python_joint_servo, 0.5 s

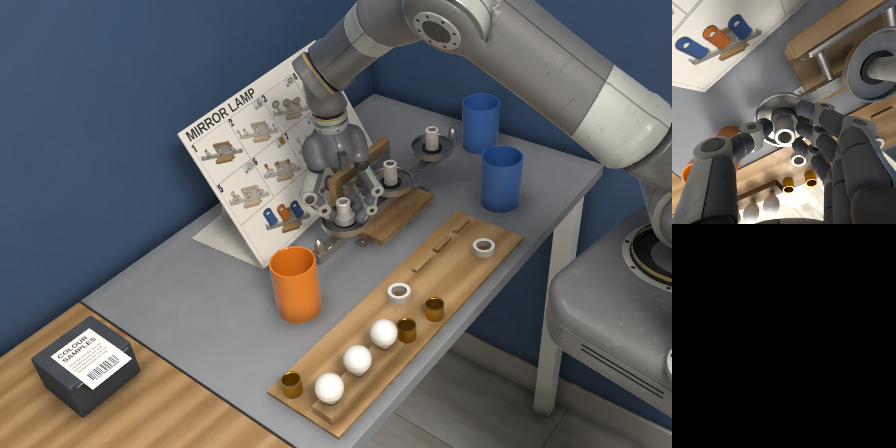R joints -40 45 -39 96 16 61 87, 623 115 117, -2 -2 -100, -43 -90 3, 31, tips 0 -27 176, 30 24 177, 0 26 178, -30 24 178. Torso joints 814. Base. Camera -240 796 948, 62 -48 -62, -66 -74 -9
arm.servo_j([-0.704, 0.787, -0.684, 1.675, 0.283, 1.069, 1.522])
arm.gripper.move(0.031)
arm.move_thumb(0.000, -0.027, 0.176)
arm.move_index(0.030, 0.024, 0.177)
arm.move_middle(0.000, 0.026, 0.178)
arm.move_ring(-0.030, 0.024, 0.178)
torso.move(0.814)
base.move(0.000, 0.000, 0.000)

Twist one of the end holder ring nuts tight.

arm.servo_j([-0.795, 0.866, -0.845, 1.668, 0.419, 1.162, 2.058])
arm.gripper.move(0.012)
arm.move_thumb(0.000, -0.023, 0.175)
arm.move_index(0.030, 0.023, 0.177)
arm.move_middle(0.000, 0.022, 0.178)
arm.move_ring(-0.030, 0.023, 0.178)
